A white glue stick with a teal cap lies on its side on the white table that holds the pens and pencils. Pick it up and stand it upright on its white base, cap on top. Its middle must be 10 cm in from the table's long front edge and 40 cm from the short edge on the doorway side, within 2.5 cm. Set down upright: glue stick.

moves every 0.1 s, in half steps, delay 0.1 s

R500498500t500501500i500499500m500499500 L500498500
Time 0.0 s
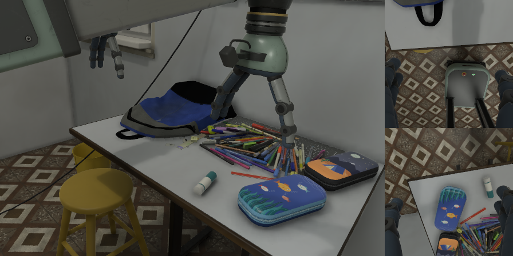C524 R530543357500600500434500575126t500425646i512574647m488574647e510487344 L446541443500600500566500425126t500575645i512426647m488426647e429486425

R500498500500514500500t500512500i500488500m500488500
R500498500500534500500
R499498499500564500500t500511499i500489499m500489499
R499498499500588500500t500507499i500490499m500490499
R500498500500606500500t500506500i500489500m500489500
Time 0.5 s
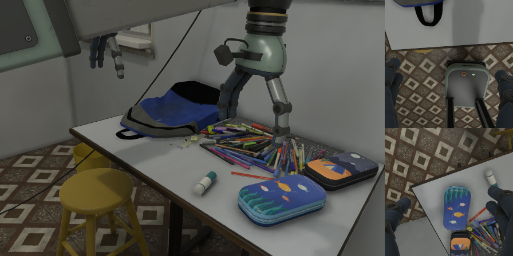C524 R530542357500600500461500592103t500439645i512559647m488559647e510487344 L446541443500600500566500425126t500575645i512426647m488426647e429486425

R500498500500614500500t500506500i500488500m500488500
R500498500500616500500t500506500i500488500m500488500
R500500500500616500500t500507500i500488500m500488500
R500498500500608500500t500508500i500495500m500495500
R500498500500598500500t500509500i500495500m500495500
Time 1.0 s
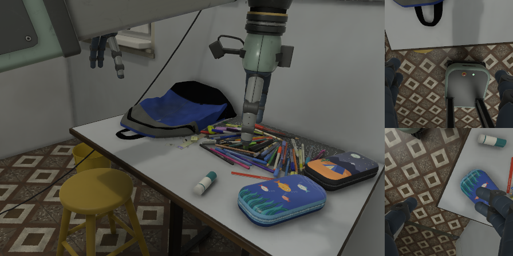C524 R530543357500600500543500590078t500448646i512543647m488543647e510487344 L446541443500600500566500425126t500575645i512426647m488426647e429486425

R497502509500576500500t500509500i500496500m500496500
R495508520500552500500t500509500
R491520538500538500500t500501500i500496500m500496500
R488528555500538500500t500512499i500488499m500488499
R487534568500542500500t500505500i500496500m500496500
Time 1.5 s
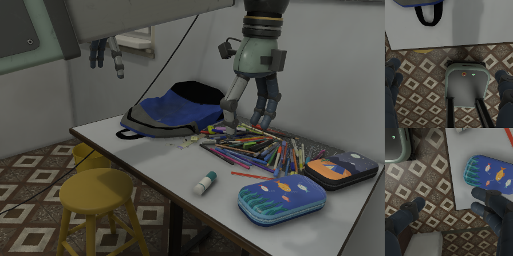C524 R529545363500600500577500563062t500458646i512537646m488537646e509490349 L446541443500600500566500425126t500575645i512426647m488426647e429486425

R486538572500546500500t500515498i500491499m500491499
R484538574501546499500t500497500i500506500m500506500
R484540571501546499500
R484542571501546499500
R484542571500546500500
